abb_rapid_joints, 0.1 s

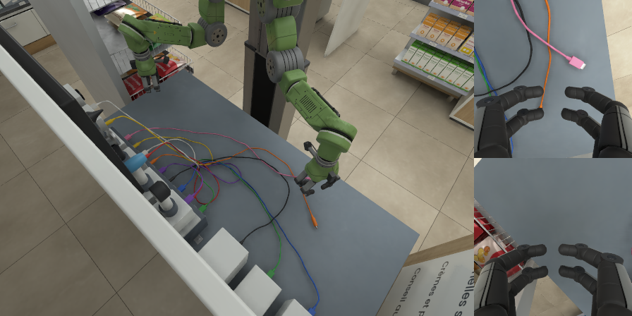R joints 9 -10 2 124 113 156 44, 350 -242 72, 0 0 -100, 50 86 0, 15, tips 19 -16 130, 18 16 130, -18 16 131, -18 -16 131. L joints 66 -41 66 76 140 119 55, 211 492 71, 3 8 -100, -94 33 0, 28, tips 18 24 130, 18 -21 130, -18 -21 130, -18 21 130. Torso joints 834. Base. Camera 633 580 821, -35 -38 -85, -74 67 1
T_ROB_R: MoveAbsJ [9.2,-10.3,2.0,124.0,113.3,155.5,44.4], vmax, fine, tool0;
T_ROB_R: g_MoveTo 15.4;
T_ROB_R: Set_thumb [18.6,-15.9,130.4];
T_ROB_R: Set_index [18.4,15.5,130.3];
T_ROB_R: Set_middle [-18.4,15.8,130.8];
T_ROB_R: Set_ring [-18.4,-15.5,130.8];
T_ROB_L: MoveAbsJ [65.8,-41.2,66.3,76.3,139.6,118.7,54.6], vmax, fine, tool0;
T_ROB_L: g_MoveTo 28.5;
T_ROB_L: Set_thumb [18.4,23.5,130.2];
T_ROB_L: Set_index [18.4,-21.0,130.2];
T_ROB_L: Set_middle [-18.4,-20.9,129.7];
T_ROB_L: Set_ring [-18.4,20.6,130.2];
Set_torso [834.1];
Set_base [0.0,0.0,0.0];

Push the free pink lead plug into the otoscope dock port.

T_ROB_R: g_MoveTo 15.3;
T_ROB_R: Set_thumb [18.6,-15.8,130.4];
T_ROB_R: Set_index [18.4,15.4,130.4];
T_ROB_R: Set_middle [-18.4,16.0,131.0];
T_ROB_R: Set_ring [-18.4,-16.1,130.7];
T_ROB_L: MoveAbsJ [65.8,-41.8,65.6,77.7,137.7,120.9,62.8], vmax, fine, tool0;
T_ROB_L: g_MoveTo 26.6;
T_ROB_L: Set_thumb [18.4,22.5,130.2];
T_ROB_L: Set_index [18.4,-19.0,129.2];
T_ROB_L: Set_middle [-18.4,-18.9,129.7];
T_ROB_L: Set_ring [-18.4,18.6,129.2];
Set_base [0.1,0.0,0.0];
